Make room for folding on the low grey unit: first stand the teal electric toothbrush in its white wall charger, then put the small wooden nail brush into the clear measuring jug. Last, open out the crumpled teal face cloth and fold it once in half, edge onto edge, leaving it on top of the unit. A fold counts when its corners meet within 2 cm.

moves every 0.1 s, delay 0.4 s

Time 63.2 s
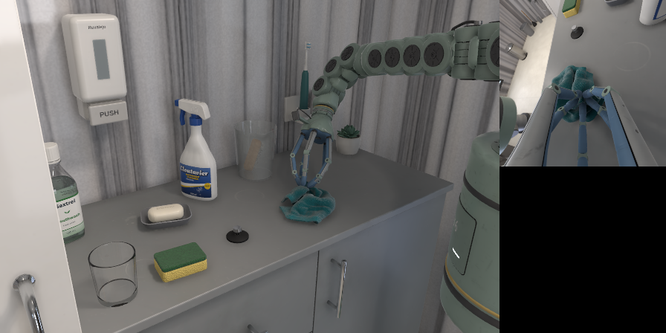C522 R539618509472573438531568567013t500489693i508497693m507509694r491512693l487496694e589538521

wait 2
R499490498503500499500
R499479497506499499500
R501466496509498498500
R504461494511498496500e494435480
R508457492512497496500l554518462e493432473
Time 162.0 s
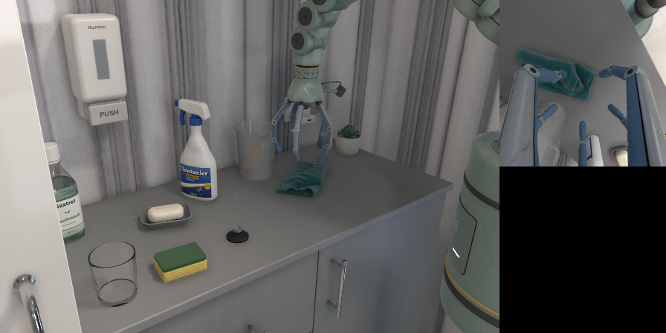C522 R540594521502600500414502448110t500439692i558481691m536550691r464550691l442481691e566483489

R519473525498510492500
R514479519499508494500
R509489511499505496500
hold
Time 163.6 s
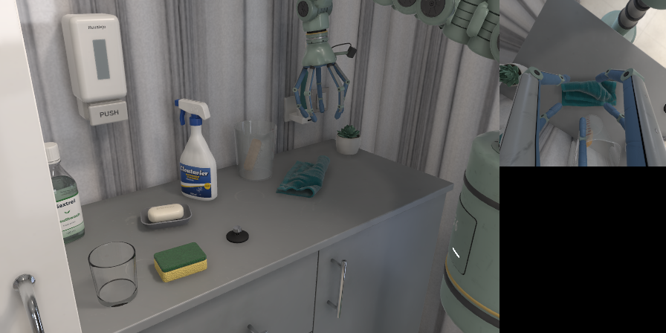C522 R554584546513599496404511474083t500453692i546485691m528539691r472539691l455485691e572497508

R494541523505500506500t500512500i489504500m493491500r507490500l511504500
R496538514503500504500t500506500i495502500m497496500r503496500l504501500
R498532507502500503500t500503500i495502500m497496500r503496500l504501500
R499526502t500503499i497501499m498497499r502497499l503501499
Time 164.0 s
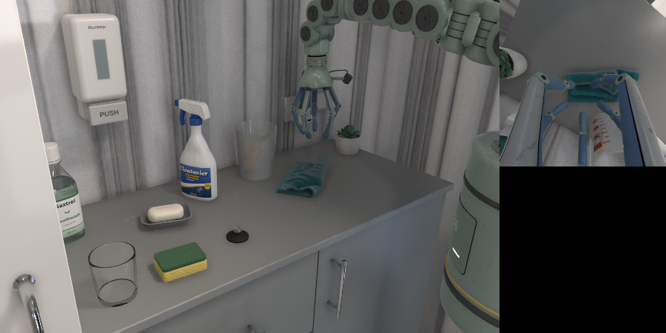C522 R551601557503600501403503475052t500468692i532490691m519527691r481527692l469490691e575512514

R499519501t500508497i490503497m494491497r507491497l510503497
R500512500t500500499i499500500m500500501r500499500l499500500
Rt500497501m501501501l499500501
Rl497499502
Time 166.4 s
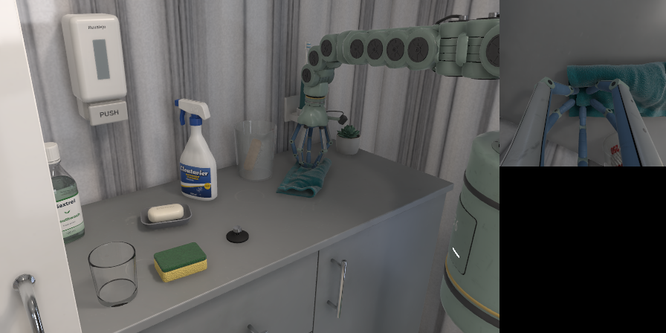C522 R549626563497600504403499475031t500478691i521493691m513518691r487518691l479493691e575530517

Rt500501500i500500501
Rt500505500i496501500m497496500r503496500l505501500
R500501500i495502500
R500502501t500505500i495502500m497496500
Rt500505500i495502500m497496500r503496500l505502500
Rt500505500i495502500m497496500r503496500
Rt500505500i495502500m497496500r503496500l505502500
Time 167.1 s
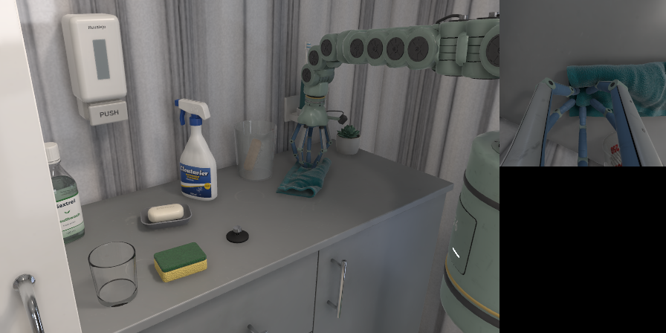C522 R549626563497600504403499475025t500482692i518494692m511515691r489515691l482494691e575530516

Rt500505500i494502500m497496500r503496500l505502500
Rt500506500i494502500m497496500r503496500l505502500
Rt500506500i493502500m497495500r503495500l505502500
Rt500508499i498501499m496495499r504495499l506502499
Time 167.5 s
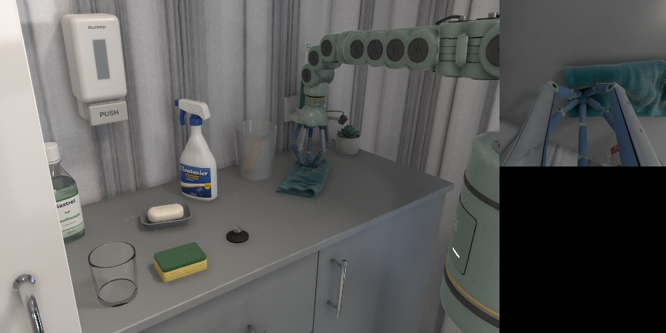C522 R549626563498600504403499475015t500487692i514495692m508511692r492511692l487496691e575531517

R499501501t500503498m496494499r505494499l507502499
Rm495493499r505493499l508503499
Rm498497498r505493498
Rt500513495i485505494m490487492r510486492l516505492
Rt500527487i466511482m478470480r522470479l535511479
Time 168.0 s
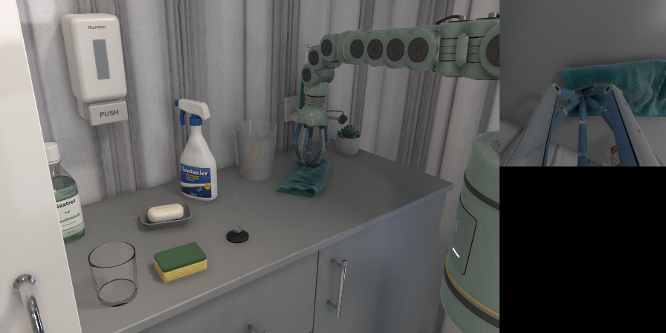C522 R549626563498600504403499475010t500489693i513496693m507509693r494509693l490497693e575531517

R500501500t500540477i450516467m469457466r532456463l551517463
Rt500541476i448517464m470458465r533454460l554517461
hold
hold
hold
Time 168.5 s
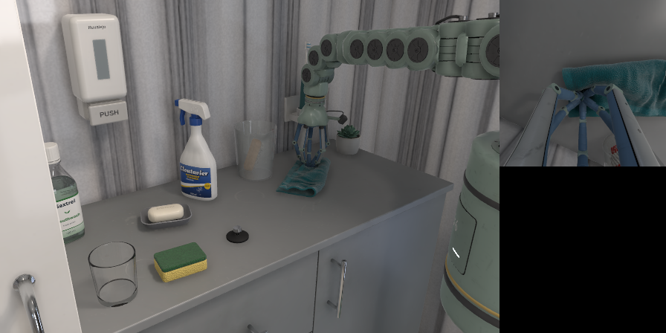C522 R549626563498600504403499475003t500492691i510497691m503505690r495507693l492497692e575530517

hold
R499496501501500501500
R499492501502500501500
R500489500502501501500
R499489501
R500493500501500501500
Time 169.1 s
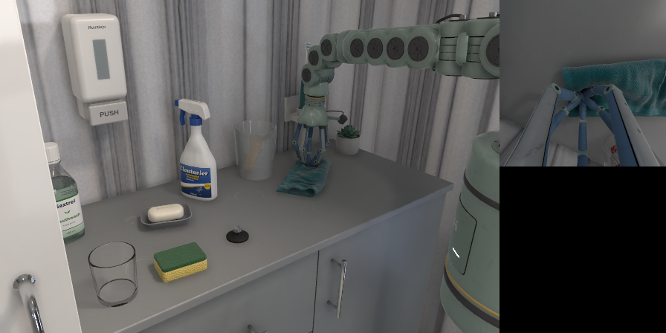C522 R549626563497600505403499475002t500492691i510497691m503504690r495507693l492497692e575529516

R500498500
hold
hold
hold
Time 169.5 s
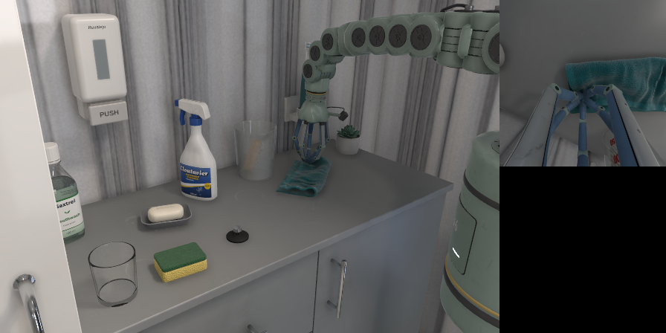C522 R549622563496600507403498476002t500492691i510497691m503504690r495507693l492497692e576522516

R494499501501500501500
R487499503503500502500
R483499504504500502500
R484498505504500503500
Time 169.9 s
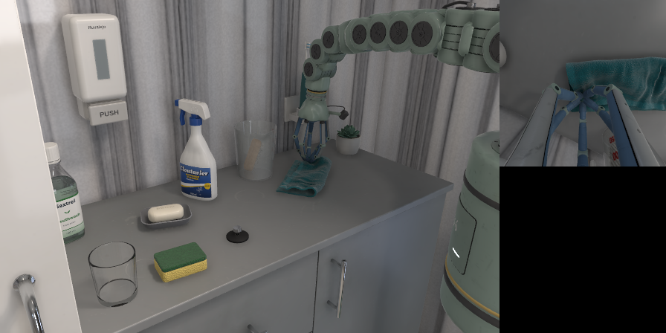C522 R549621563496600508403498476002t500492691i510497691m503504690r495507693l492497692e576522516

R488499508505500503500
R494501511505500503500
R501504512504500502500
R505504512
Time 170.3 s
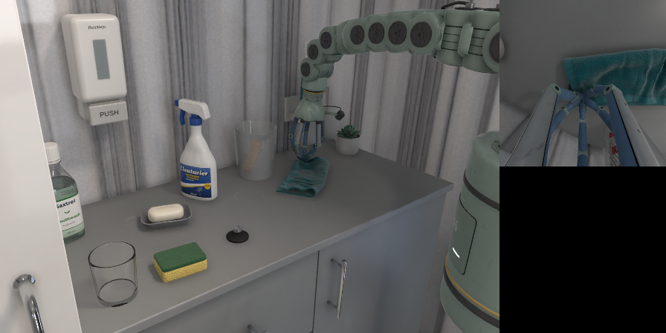C522 R544621565493599511403496476002t500492691i509497691m503504690r495507693l492497692e573523514

R504502508502500501500
hold
hold
hold
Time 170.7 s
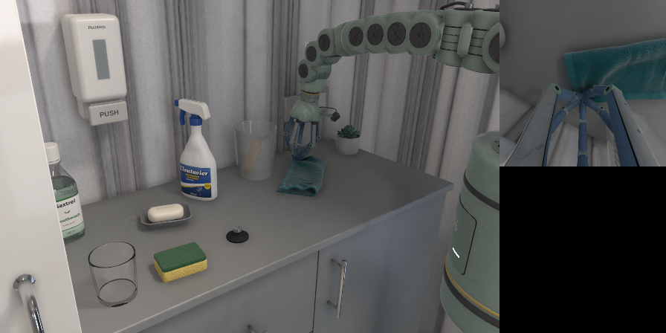C522 R542622570490598517403495476002t500492691i509497691m503504690r495507693l492497692e574524515

hold
hold
hold
R501501499
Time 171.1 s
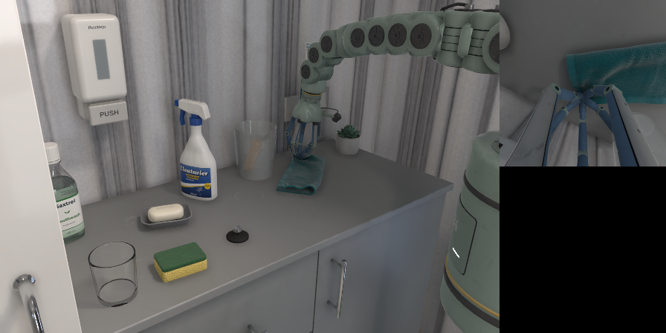C522 R542622571489598519403494475002t500492691i509497691m503504690r495507693l492497692e575524515

hold
hold
hold
R499503500
R499506501
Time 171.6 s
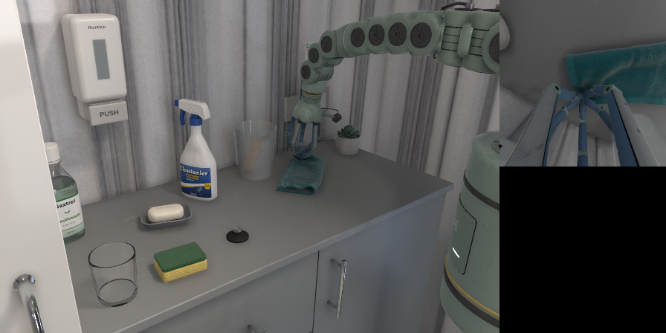C522 R543622571489598519403494476002t500492691i509497691m503504690r495507693l492497692e575524515

R499508502
R499506503
R499503502
R499501501
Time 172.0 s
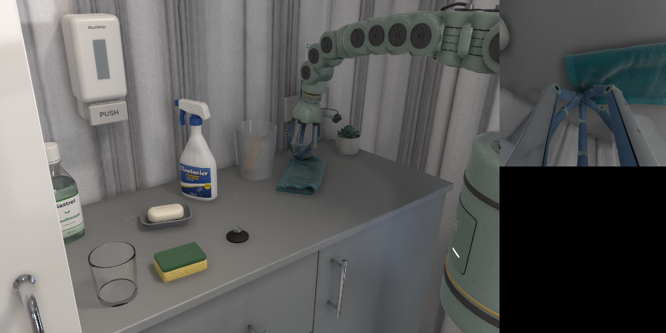C522 R542623571490598518403494476002t500492691i509497691m503504690r495507693l492497692e575525515

hold
hold
hold
hold
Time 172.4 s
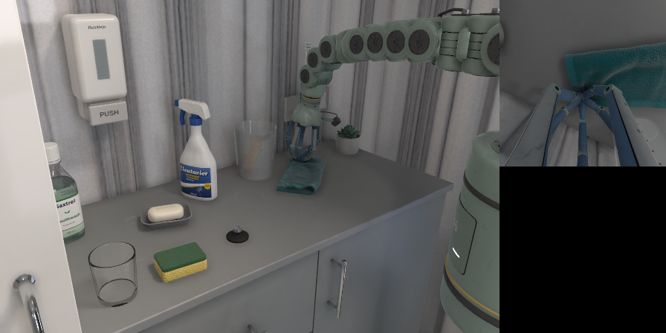C522 R542625572489598518403494476002t500492691i509497691m503504690r495507693l492497692e575528516

hold
R500500501
hold
hold
R500500500
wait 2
Rt500536479i454515469m473463470r530458465l548516466
